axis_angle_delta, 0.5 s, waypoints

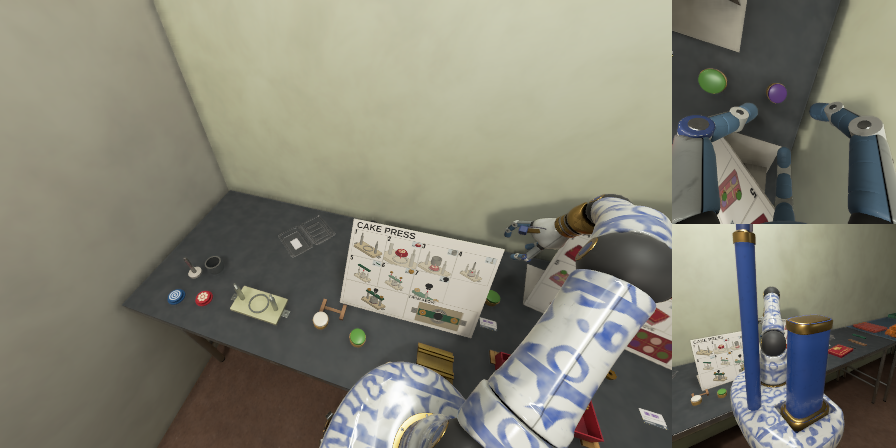R 659 -216 188, 27 25 -93, 95 -22 22, 66, tips 0 -41 146, 35 20 147, -35 20 146. Base. Camera 15 176 812, 65 21 -73, 31 -95 0

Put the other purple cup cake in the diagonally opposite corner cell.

position: 4.4 3.3 -12.8; rotation: 0.84 -0.24 -0.49 4.7; gripper: 6.6; thumb: 0.0 0.0 0.0; index: 0.0 0.0 0.0; middle: 0.0 0.0 0.0
base: 0.0 0.0 0.0
